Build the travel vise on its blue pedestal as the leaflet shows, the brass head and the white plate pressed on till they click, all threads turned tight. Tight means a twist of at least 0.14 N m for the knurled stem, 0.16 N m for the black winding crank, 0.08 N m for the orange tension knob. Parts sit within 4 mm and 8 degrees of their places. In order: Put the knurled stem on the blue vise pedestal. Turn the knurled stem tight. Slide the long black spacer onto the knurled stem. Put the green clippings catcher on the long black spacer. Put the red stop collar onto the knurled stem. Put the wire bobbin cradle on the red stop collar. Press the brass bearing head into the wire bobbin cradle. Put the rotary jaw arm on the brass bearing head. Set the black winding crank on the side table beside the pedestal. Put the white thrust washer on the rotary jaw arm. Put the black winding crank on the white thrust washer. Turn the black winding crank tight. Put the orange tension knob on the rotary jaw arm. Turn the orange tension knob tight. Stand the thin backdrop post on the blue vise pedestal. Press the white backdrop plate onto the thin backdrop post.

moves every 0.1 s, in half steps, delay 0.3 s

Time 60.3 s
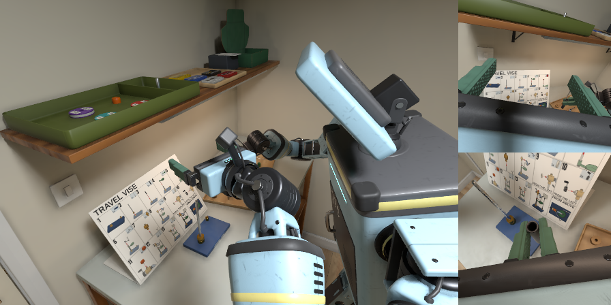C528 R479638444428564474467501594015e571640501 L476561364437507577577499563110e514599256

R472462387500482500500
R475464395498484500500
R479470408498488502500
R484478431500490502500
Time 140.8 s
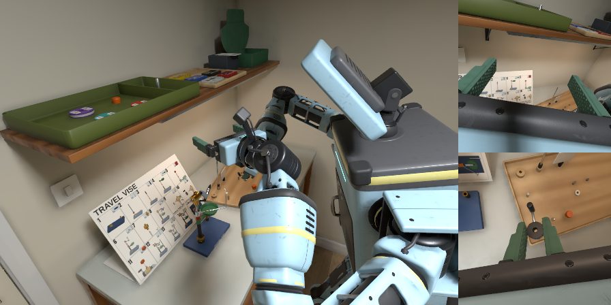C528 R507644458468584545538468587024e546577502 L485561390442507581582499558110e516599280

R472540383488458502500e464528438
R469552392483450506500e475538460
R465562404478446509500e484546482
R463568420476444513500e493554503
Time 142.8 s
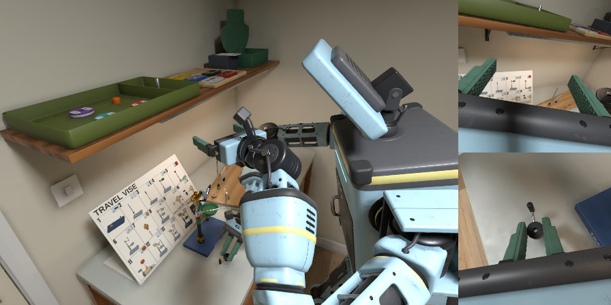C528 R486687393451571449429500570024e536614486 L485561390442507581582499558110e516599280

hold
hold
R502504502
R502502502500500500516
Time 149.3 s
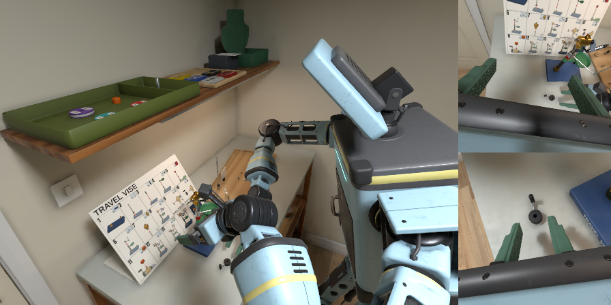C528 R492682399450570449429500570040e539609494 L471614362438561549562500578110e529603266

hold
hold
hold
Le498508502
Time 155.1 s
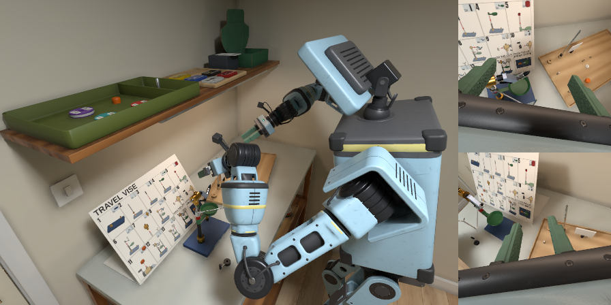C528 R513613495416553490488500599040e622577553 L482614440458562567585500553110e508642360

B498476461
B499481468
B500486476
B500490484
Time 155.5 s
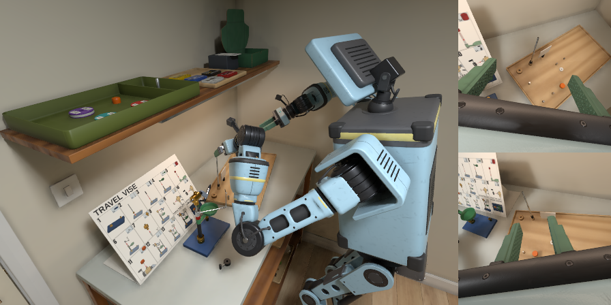C528 R534614520415553502503500600040e649577560 L495614470469562572592500540110e508642386

hold
R498500498
hold
hold
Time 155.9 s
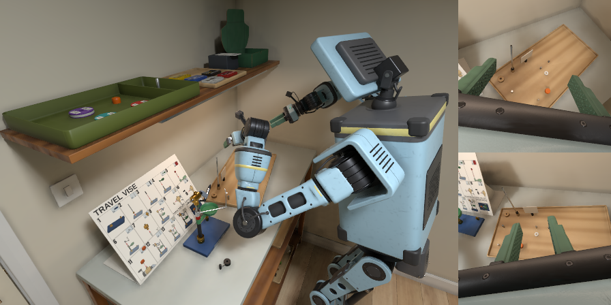C528 R544614530415553508509500600040e659577562 L502614482473562574594500533110e509642395

hold
hold
hold
hold
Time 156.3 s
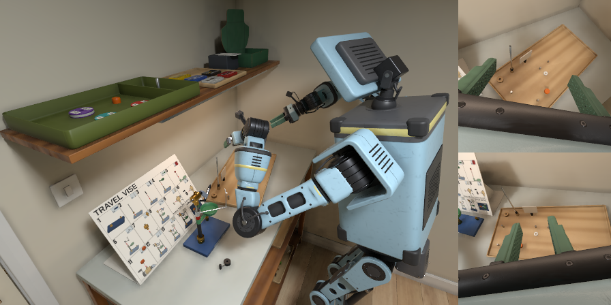C528 R544613529415553508509499600040e658577562 L502614482473561574594500534110e509642395

L502522514493496495460
L505548533483492490460e495490523
L511572550474490484460e491484535
L512590560468486481460e491476545
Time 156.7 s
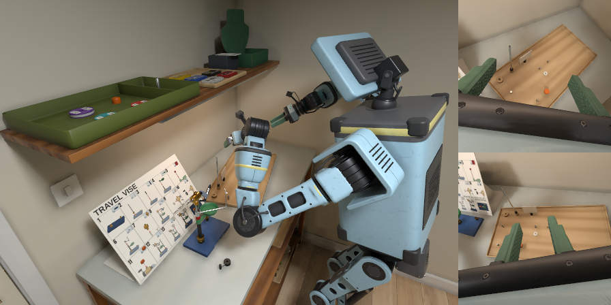C528 R544613530415553508509500600040e658577562 L502615482473562574594500534110e509642396

L513598565465484479460e490470553
L513596563465484479468e497474564
L515598563465484479500e504478573
L515596565465484479500e518486583
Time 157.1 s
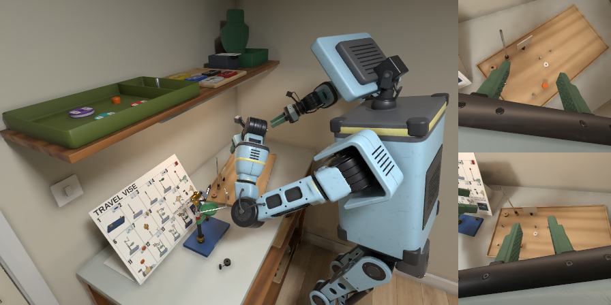C528 R544613530415553508509499600040e658577562 L504632494476579557590496543057e507637406

L515594565467484479500
L517594565467484479500
L516586559468486481500
L513572552474488484500
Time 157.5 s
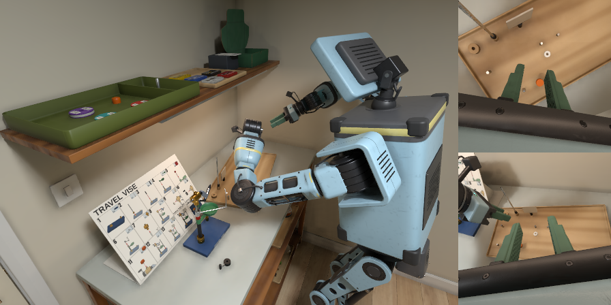C528 R544613530415553508509499600040e658577562 L507653508485594530583496555032e511634424

L510558542480490487500
L510544532483494490500
L507524519491496495500
L503510508
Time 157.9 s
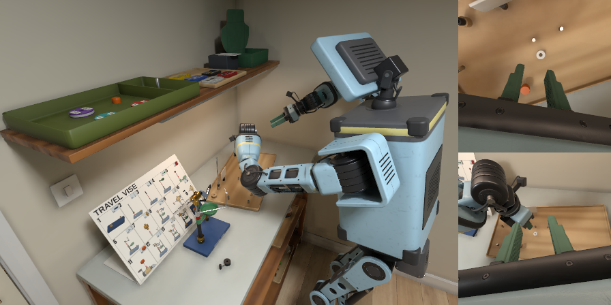C528 R544613530415553508509500600040e658577562 L510671520496600506577499564032e522631443

hold
hold
L501524496
L499546494
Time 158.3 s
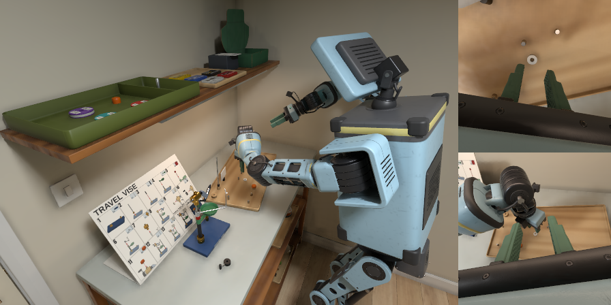C528 R544613530415553508509500600040e658577562 L511676523500600500575500566032e525628448

L497550493
L498542498
L500540498
L500534500
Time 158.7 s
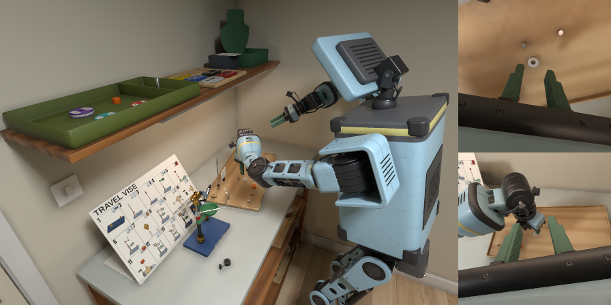C528 R544614530415553508509500600040e658577562 L511682523500600500575500566032e526632446

L500520500
hold
hold
L500500500500500500468
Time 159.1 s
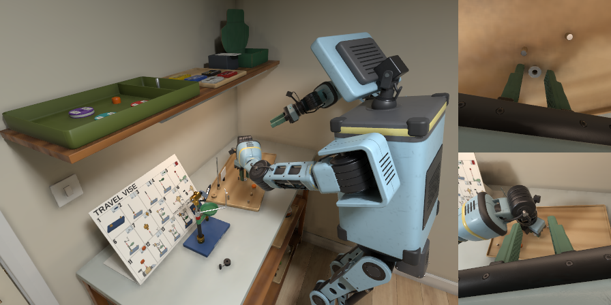C528 R544613530415553508509500600040e658577562 L511690522500600500575500566032e527634446

hold
hold
hold
hold
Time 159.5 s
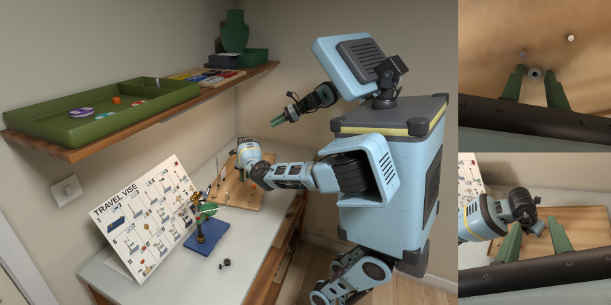C528 R544613530415553508509500600040e658577562 L511690522500600500575500566020e527634446

hold
L500482500
L500464500
L500458500
L500466500
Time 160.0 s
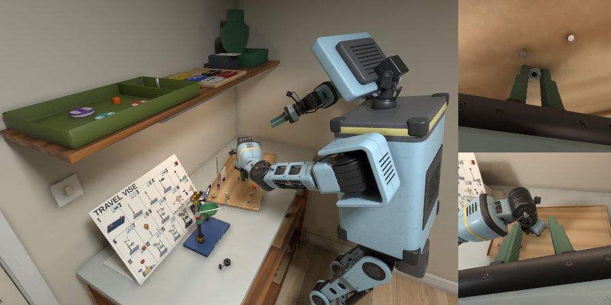C528 R544614530415553508509500600040e658577562 L511689522500600500575500566019e527633446

L500480500
L500494500
hold
hold
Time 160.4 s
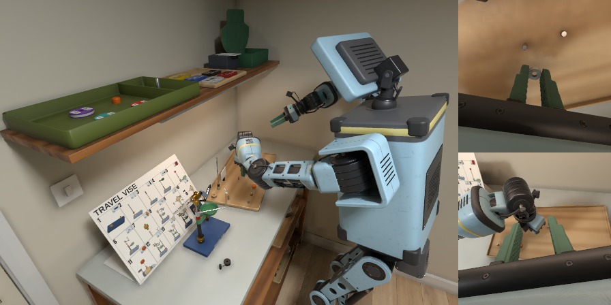C528 R544613530415553508509500600040e658577562 L511682522500600500575500566019e525631446

L506476499510506503500
L513450496521512507500e476522458
L519428493529518512500
L525416492534522515500
L529404492538524516500
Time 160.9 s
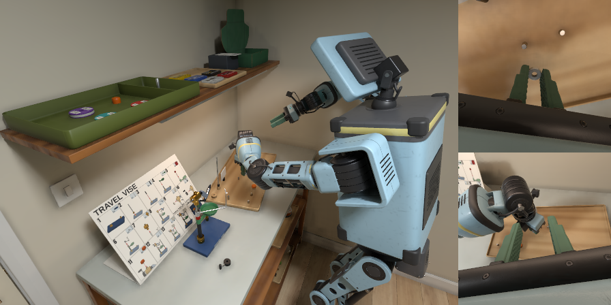C528 R544614530415553508509500600040e658577562 L512678522498600506577498564019e522633441

L531396492542526516500
L533392495544526518500
L533390493542528518500
L534390491542528518500
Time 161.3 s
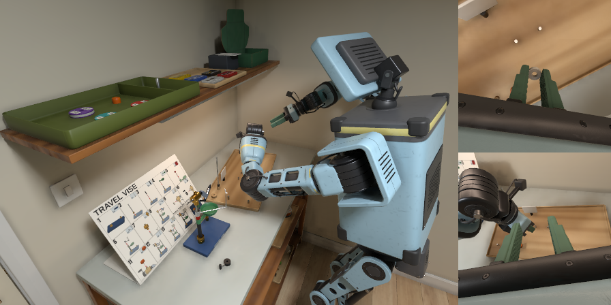C528 R544613530415553508509500600040e658577562 L518659521489594533587493549019e515635429

L534390491544526516500
L533396493540526516500e488500474
L529406492536524515500
L525426494529518512500
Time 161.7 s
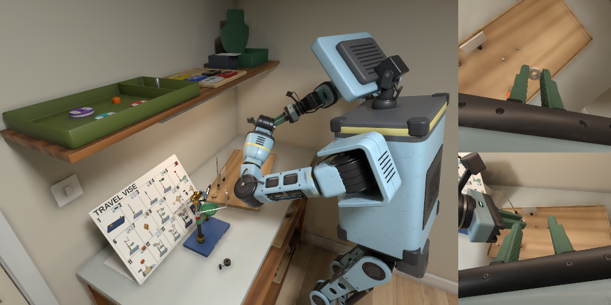C528 R544613530415553508509500600040e658577562 L525634519487575564596493527019e510634420

L517446496521512509500
L510470499512508504500
hold
L500500500502500500500
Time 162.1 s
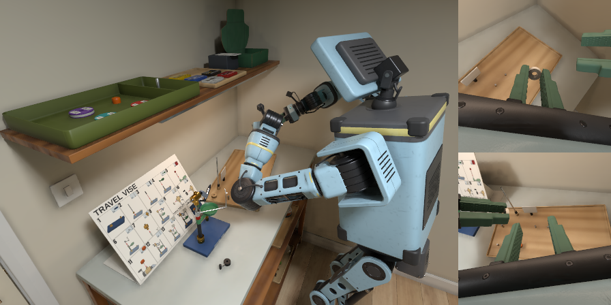C528 R544613530415553508509500600040e658577562 L531615517492556583599499510019e508633417

hold
hold
hold
B500501501
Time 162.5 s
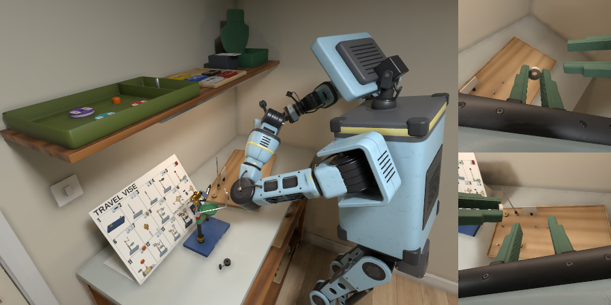C528 R544613530415553508509500600040e658577562 L532613517493553585600500508019e508633417

B500504502
B499507503
B498511504
B498514505
B498517506
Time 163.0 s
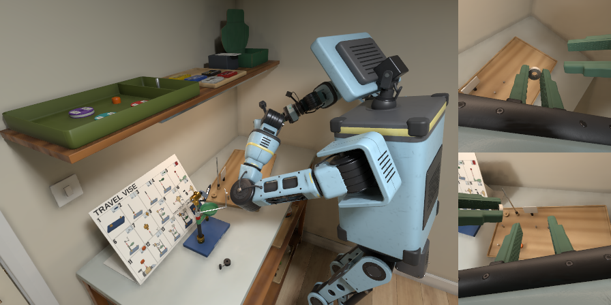C528 R542614528415553508509500600040e656577561 L531613515492553585600500509019e507633415

B497520508
B497523509
B497525510
B496527510
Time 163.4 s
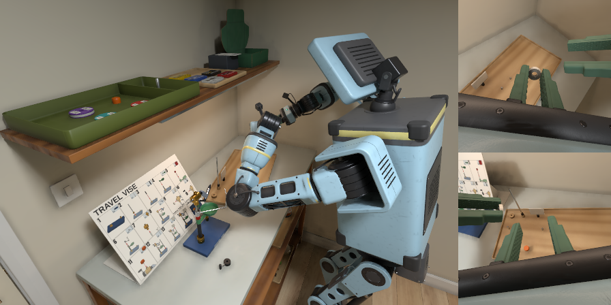C528 R536614521415553506507500600040e650577555 L524613508491553584599500511019e503633407

B495530512
B495532513
B495534513
B495535513
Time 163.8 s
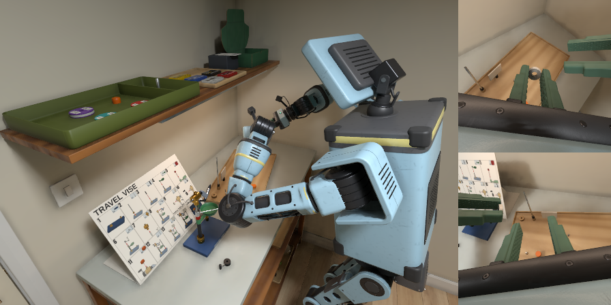C528 R526614508415553503503500600040e638577546 L515613495488553584599500514019e497633393

B495536514
B495537515
B495538515
B495538515
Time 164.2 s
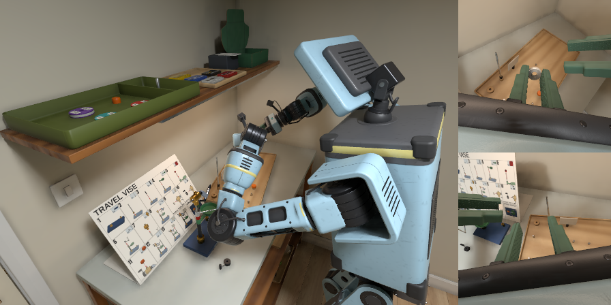C528 R514614491415553500499500600040e624577534 L503613477485553584598500518019e489633375

B494539515
B494539515
B494538515
B495537515
